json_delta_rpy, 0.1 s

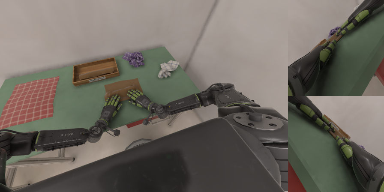R 408 -74 805, 41 23 -88, 76 45 47, 30, tips 56 104 74, 27 143 97, 4 154 102, -17 145 97, -40 123 85. L 402 78 804, 41 -22 -89, -77 43 -47, 30, tips 55 -104 75, 27 -144 97, 4 -153 102, -17 -143 101, -40 -123 85. Base. Head -18 58. Camera 88 -21 1428, 50 -16 -85, -31 -95 0

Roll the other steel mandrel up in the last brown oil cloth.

{"right": {"position": {"x": 3.0, "y": -0.4, "z": -0.8}}, "left": {"position": {"x": 4.7, "y": 0.3, "z": -0.9}, "ring": {"ring_x": 0.0, "ring_y": 2.7, "ring_z": 3.5}}}
